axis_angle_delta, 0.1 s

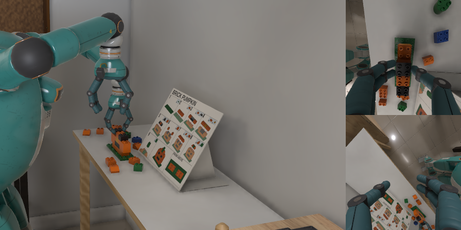R 338 -307 325, 1 1 -100, -92 39 0, 56, tips 0 -37 146, 12 36 147, -12 36 147. L 414 253 92, -1 0 -100, 98 21 -1, 29, tips 0 23 146, 12 -23 147, -12 -23 146. Base. Camera 234 -1679 681, 20 94 -26, 98 -19 4

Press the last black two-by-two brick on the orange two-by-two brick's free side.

right position: 0.0 0.0 0.0; thumb: 0.0 0.0 0.0; index: 0.0 0.0 0.0; middle: 0.0 0.0 0.1
left position: 0.1 0.0 -0.4; rotation: -0.58 -0.79 0.19 0.1; gripper: 2.5; thumb: 0.0 -0.2 -0.1; index: 0.0 0.2 0.0; middle: 0.0 0.2 0.0
base: 0.0 0.0 0.0
